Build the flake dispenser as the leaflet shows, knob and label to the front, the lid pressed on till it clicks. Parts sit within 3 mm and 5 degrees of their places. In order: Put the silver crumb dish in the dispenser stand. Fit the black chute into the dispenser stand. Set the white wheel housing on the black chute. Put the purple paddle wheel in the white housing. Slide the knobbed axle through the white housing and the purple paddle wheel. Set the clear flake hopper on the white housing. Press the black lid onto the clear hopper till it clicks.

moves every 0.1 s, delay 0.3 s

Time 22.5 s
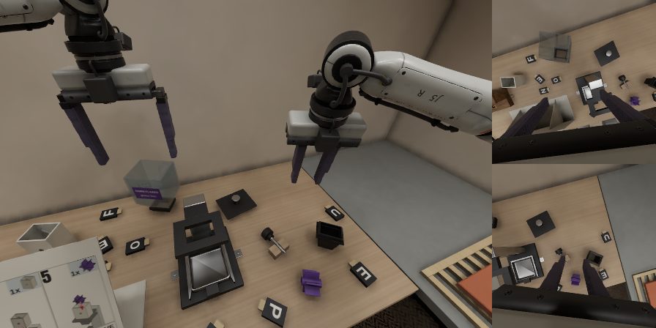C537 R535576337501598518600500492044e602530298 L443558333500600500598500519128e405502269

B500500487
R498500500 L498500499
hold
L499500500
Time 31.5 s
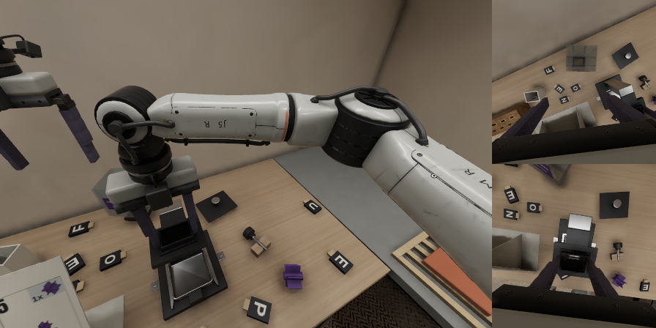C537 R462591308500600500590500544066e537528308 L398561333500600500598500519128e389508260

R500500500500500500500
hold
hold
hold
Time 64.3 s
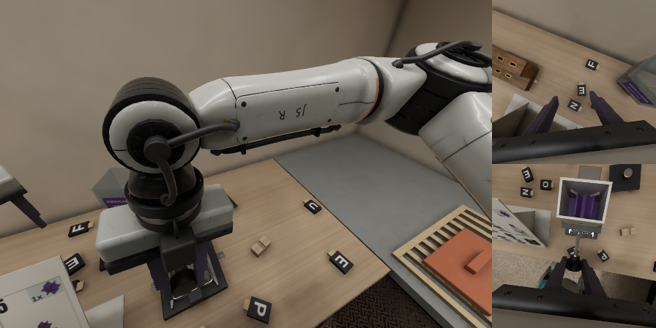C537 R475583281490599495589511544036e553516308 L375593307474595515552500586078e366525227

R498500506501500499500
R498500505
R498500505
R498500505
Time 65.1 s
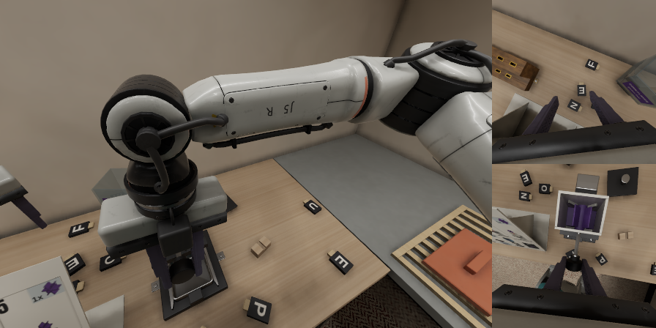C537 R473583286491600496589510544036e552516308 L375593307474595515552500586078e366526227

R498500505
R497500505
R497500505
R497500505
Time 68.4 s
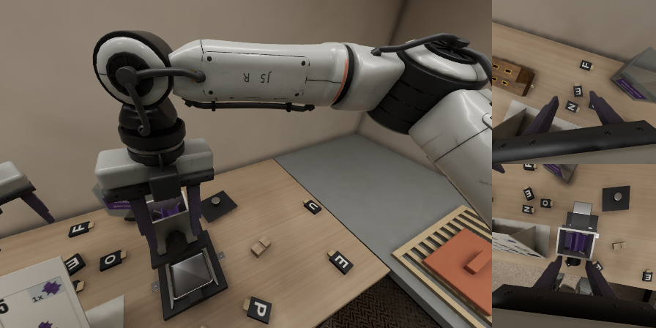C537 R469571298491600496589510544058e550512306 L379591313474594521564500577078e367524230

R539507527513502504500e549502499 L517490524504518503527
R539522528513502504500e550513500 L517490524505518503500
R537528527512502504500e548516498 L517491524505518502500
R535532525511502503500e545519496 L518491524505518502500
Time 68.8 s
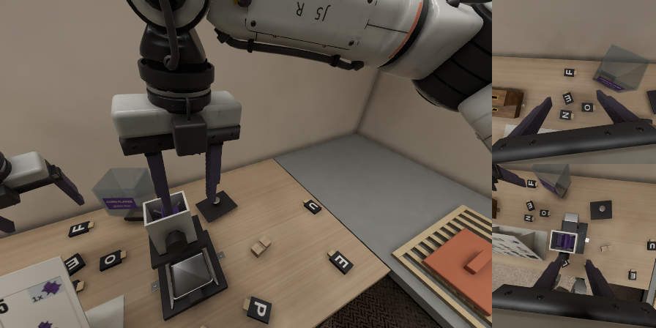C537 R481561306486599510590508544058e567508305 L387587324476591533582500557118e369521235

R535533524511502503500e543520493 L518490524505518502500
R535533523511502503500 L518491524505518501500
R534533523512502503500 L519492524505517500500
R534533523512502503500 L517499526505516500500
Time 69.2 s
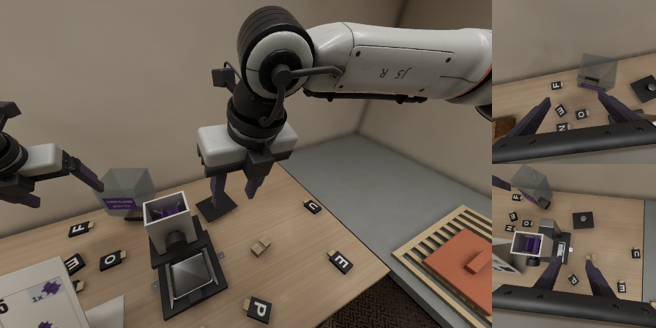C537 R497573318480594528590506542058e587516303 L395583334484588545594501533118e371520238

R534533524511501503500 L514506527505514501500
R535533524511501503500 L509512522503509500500
R535532523512502503500 L504512514
R533530522512502503500 L501508507
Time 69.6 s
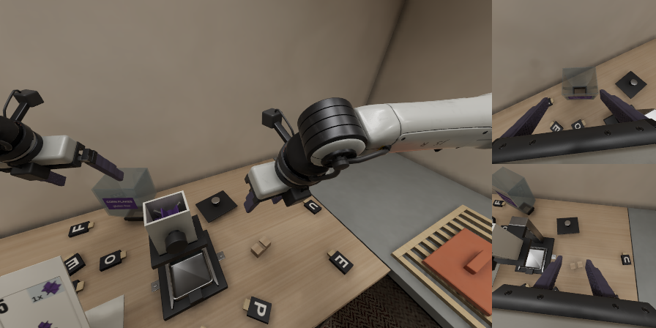C537 R512588328477587544591504541058e605527296 L402581345496584554600500508128e372521242

R531528520511502503500 L500503502501500500500
R524522516508501502500 L499501500
R516514511505501501500
R508506506503501500500
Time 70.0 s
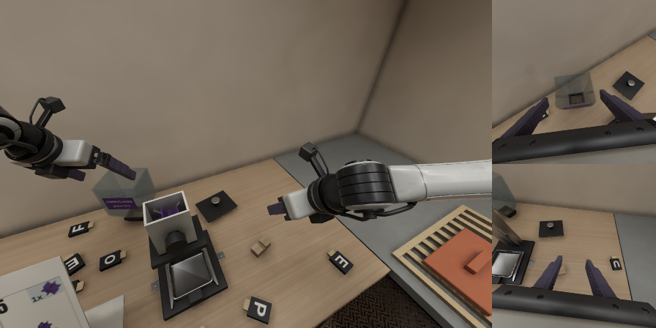C537 R526602338474577559592501539058e619539285 L404585351499583555600500502128e373523245

hold
R500500500 L500500500
hold
L500502501
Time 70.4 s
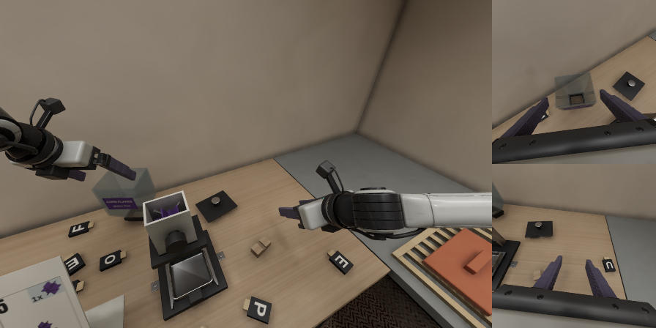C537 R532607342473572564592500538058e622541281 L404585351499583556600500502128e373523245

L501509505
L502517510
L501521513
L500523514
L500523515e508505515
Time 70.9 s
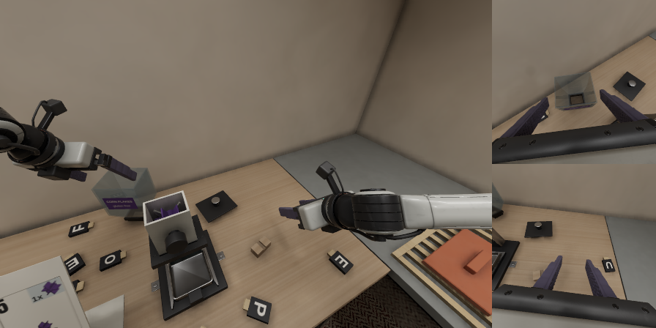C537 R532607342474572564592500538058e621541281 L404588352499583556600500502128e374524247

L499522515
L500518513
L500514509
L499507505
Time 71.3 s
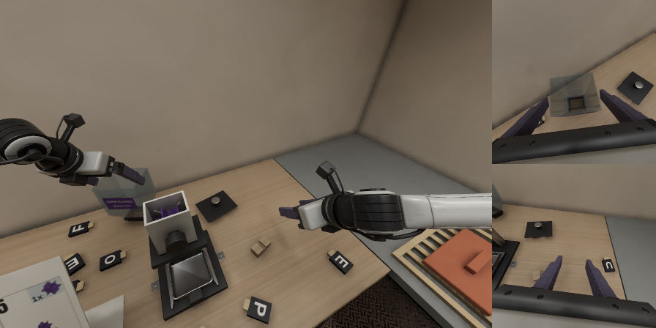C537 R532607342474572564592500538058e621541281 L404598358499583556600500502128e377527254

L500502502
hold
hold
hold
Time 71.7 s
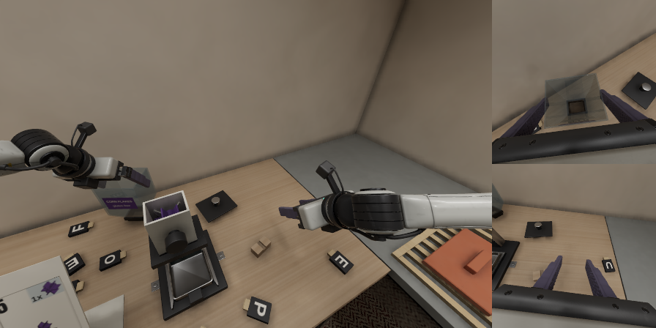C537 R532607342474572564592500538058e621541281 L404603362499583556600500502128e379529256

L499500500500500500460
L499500500500499500460
L500500500500499500460
L501500500500500501460
L500498500500500500490
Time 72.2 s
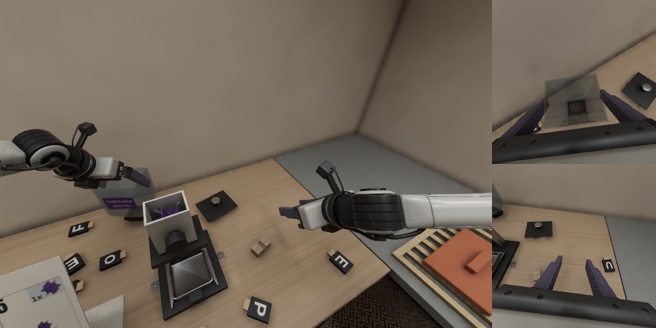C537 R532607342474572564592500538058e621541281 L404603362499583556600500503127e379529256

L500488500500500500490
L499474500500500500490
L500460500501498500500
L500452500501496500500
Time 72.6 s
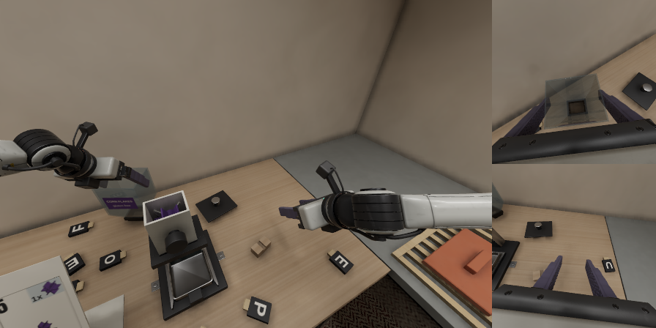C537 R532607342474572564592500538058e621541281 L404602362498583555600500503120e379528256

L500448500500494500500
L499446501500493500500e507476499
L499448500500493500500e509476501
L499452500500494500500e509479501
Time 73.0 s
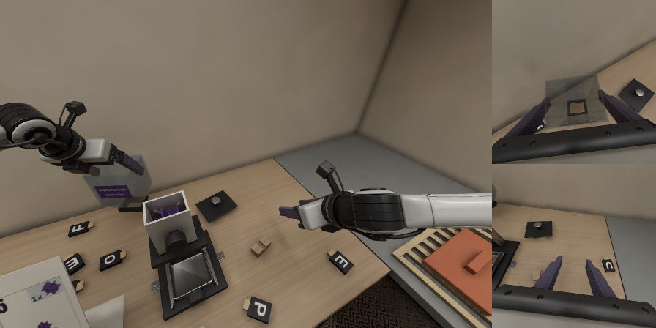C537 R532607342474572564592500538058e621541281 L404585362496583556600500507120e379521255

L499464500500495500500
L500475500501496500500
L500488500
hold
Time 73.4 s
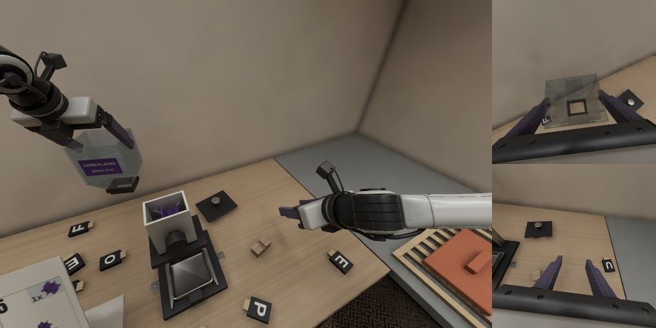C537 R532607342474572564592500538058e621541281 L403563362490583554599500517120e383512255

hold
hold
hold
B500500505
